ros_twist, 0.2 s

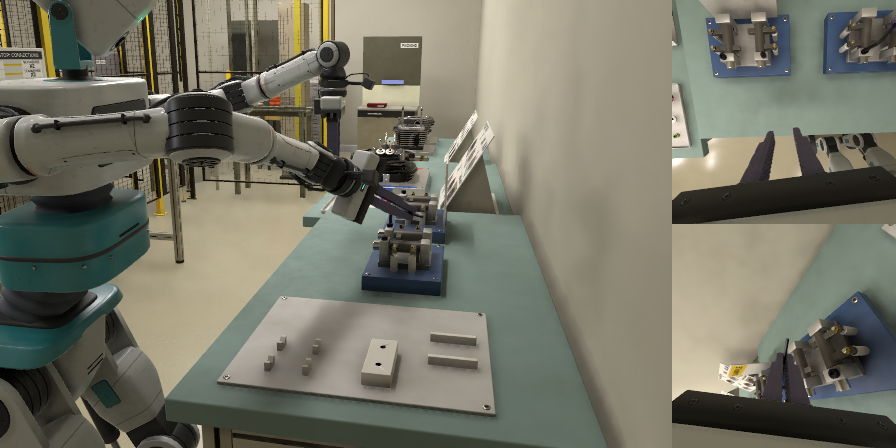R 643 176 978, 67 57 -48, -36 -32 -88, 5. L 470 420 1028, 0 0 -100, 0 -100 0, 34. Base. Camera 604 -969 1282, -9 96 -28, 100 9 0

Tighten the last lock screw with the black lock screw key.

right_twist: {linear: {x: -0.002, y: -0.005, z: -0.008}, angular: {x: -0.04, y: -0.02, z: 0.00}}
right_gripper: {position: 0.000}
left_twist: {linear: {x: 0.000, y: 0.000, z: 0.000}, angular: {x: 0.00, y: 0.00, z: 0.00}}
left_gripper: {position: 0.034}
cmd_vel: {linear: {x: 0.000, y: 0.000}, angular: {z: 0.00}}
